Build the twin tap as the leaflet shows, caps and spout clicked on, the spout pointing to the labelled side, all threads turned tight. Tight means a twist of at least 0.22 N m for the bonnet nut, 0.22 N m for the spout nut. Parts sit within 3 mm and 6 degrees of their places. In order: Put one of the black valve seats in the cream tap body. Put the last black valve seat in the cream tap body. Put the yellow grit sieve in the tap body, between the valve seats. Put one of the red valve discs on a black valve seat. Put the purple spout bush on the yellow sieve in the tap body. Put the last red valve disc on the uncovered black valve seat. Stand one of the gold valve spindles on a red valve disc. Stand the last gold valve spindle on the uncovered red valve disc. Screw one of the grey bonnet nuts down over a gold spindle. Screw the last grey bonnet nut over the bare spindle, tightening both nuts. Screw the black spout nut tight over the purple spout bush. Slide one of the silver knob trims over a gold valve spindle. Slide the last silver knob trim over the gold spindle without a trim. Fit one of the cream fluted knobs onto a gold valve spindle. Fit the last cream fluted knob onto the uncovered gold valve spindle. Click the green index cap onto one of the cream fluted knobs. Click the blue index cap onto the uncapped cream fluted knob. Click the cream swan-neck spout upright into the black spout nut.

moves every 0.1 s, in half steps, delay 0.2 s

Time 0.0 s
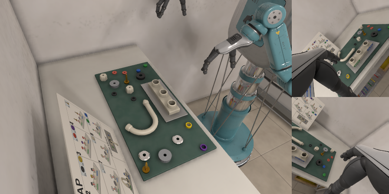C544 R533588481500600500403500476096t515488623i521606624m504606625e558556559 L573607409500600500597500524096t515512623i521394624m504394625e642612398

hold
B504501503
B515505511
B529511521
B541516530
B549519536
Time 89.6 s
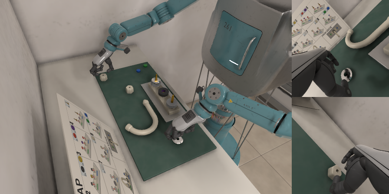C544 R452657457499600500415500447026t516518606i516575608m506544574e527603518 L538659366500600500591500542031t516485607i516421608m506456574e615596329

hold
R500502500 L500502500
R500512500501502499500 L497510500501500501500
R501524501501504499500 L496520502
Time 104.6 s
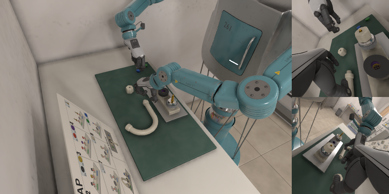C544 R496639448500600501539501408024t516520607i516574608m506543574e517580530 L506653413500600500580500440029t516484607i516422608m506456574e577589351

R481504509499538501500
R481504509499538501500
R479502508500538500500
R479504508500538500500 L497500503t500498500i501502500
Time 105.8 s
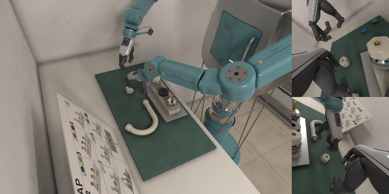C544 R483641454500600500456500410024t516520607i516574608m506543574e523578540 L494654426500600500580500440026t516482607i516425608m506456575e568589369

R480506507500538500500 L481514521
R482508508500538500500
R482510508499540501500 L500502500500500500500
R486512506500536500500
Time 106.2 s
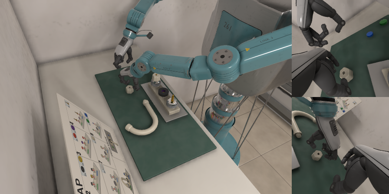C544 R479642456500600500433500426024t516520607i516574608m506543574e523580539 L486657435500600500580500440026t516482607i516425608m506456575e565588386

R490508502500522500500 L500500500
hold
R500500500
R501500501500500500500
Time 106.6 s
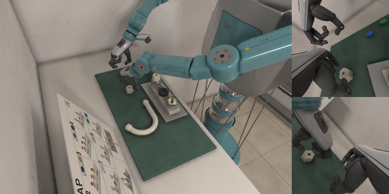C544 R475644457500600500417500444024t516520607i516574608m506543574e523583537 L486657435500600500580500440026t516482607i516425608m506456575e565588386

hold
R500500500 L500502500
L500512500
L500522503
L500524503
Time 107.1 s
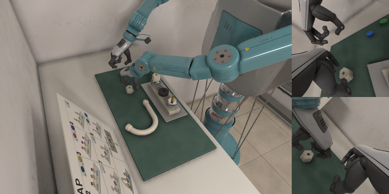C544 R475644457500600500417500445024t516520607i516574608m506543574e524583537 L486658435500600500580500440026t516482607i516425608m506456575e565588386

L500518500t500497500i500503500
L500512500t501495500i501505500
L500506500i501505500
Lt500497500i500505500
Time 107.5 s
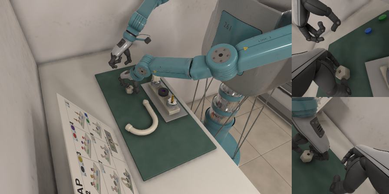C544 R475644457500600500417500445024t516520607i516574608m506543574e523583537 L486662435500600500580500440026t516481607i516425608m506456575e565589390

Li501505500
Lt499503500i500501500
Lt500501499i500501499m500500499
Lt500498498i500503498m500500497
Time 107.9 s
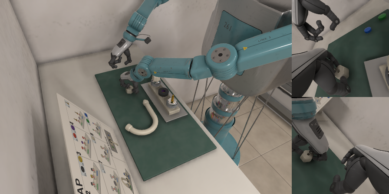C544 R475644457500600500417500445024t516520607i516574608m506543574e523583537 L487663435500600500580500440019t517477607i517431608m506456575e566589391

L500498500t501496499i501505498
L501490499500498500500t500497499m500500497
L507480495500494500500t500495499i501506498m500500497
L522472488500484500500m500500497
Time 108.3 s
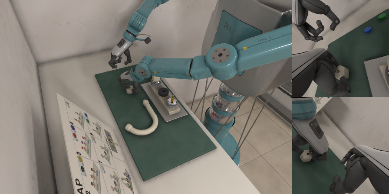C544 R475644457500600500417500445024t516520607i516574608m506543574e523583537 L487663435500600500580500440019t517477606i517432607m506456572e566589391

L539466476500472500500i501507498m500500497e507496403
L550462470500466500500m500500497
L554462468501464499500
L557460468501462499500m500500497
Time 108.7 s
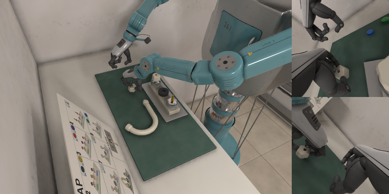C544 R475644457500600500417500445024t516520607i516574608m506543574e523583537 L491657432500600499586500450018t517477607i517432607m506456569e566589377

L557462468501460499500
L555462466501460499500m500500497
L556464465500462500500
L558466466500462500500e521504465
